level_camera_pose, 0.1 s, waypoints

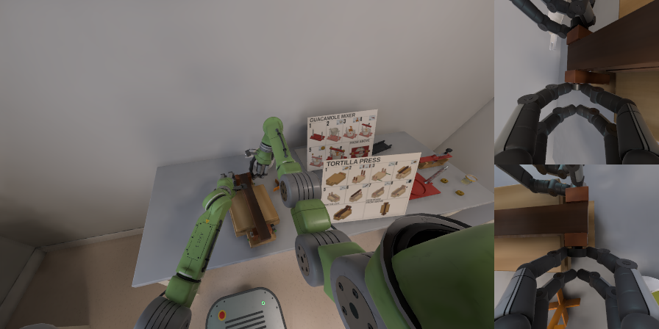R 45 636 516, -25 94 -22, -30 14 94, 22, tips 19 -18 147, 18 19 147, -18 7 143, -18 -8 143. L -79 631 474, 7 58 81, 20 79 -58, 12, tips 19 13 144, 18 -15 145, -18 -7 143, -18 7 143. Base. Camera 730, 0 74 68, 100 0 0
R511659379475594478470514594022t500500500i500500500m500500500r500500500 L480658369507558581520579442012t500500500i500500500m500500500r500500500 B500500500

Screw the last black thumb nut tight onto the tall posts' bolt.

R511659379475594478469514594007t500502499i500497499m500502500r500498500 L480659369507559581519579441009t500501501i500503499m500499501r500501501
